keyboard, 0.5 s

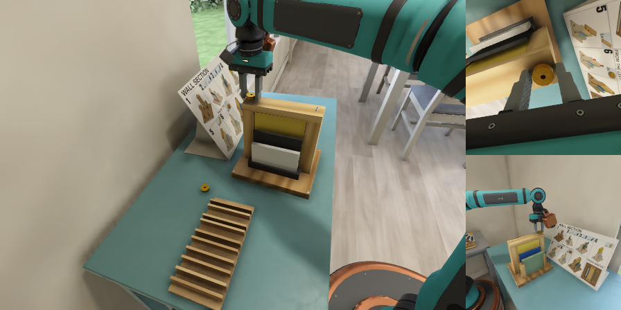R 30 319 612, 0 100 0, -85 0 52, 35. Camera 581, -5 67 74, 100 7 0

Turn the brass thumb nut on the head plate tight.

> q59
